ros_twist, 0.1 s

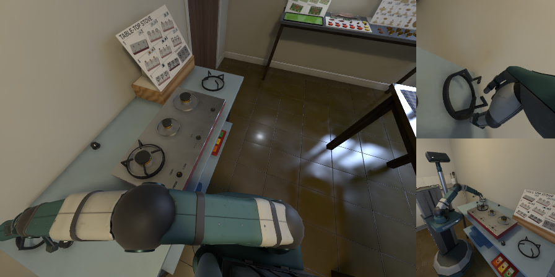R -41 778 73, 22 41 -88, -48 84 26, 33, tips 15 14 124, 15 80 125, 7 44 74. Base. Camera 9 183 658, 54 8 -84, 14 -99 0

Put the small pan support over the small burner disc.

twist: {linear: {x: 0.000, y: 0.000, z: 0.000}, angular: {x: -0.03, y: 0.00, z: 0.03}}
gripper: {position: 0.033}
thumb: {thumb_x: 0.000, thumb_y: 0.000, thumb_z: 0.000}
index: {index_x: 0.000, index_y: 0.000, index_z: 0.000}
middle: {middle_x: 0.000, middle_y: 0.000, middle_z: 0.000}
cmd_vel: {linear: {x: 0.000, y: 0.000}, angular: {z: 0.00}}
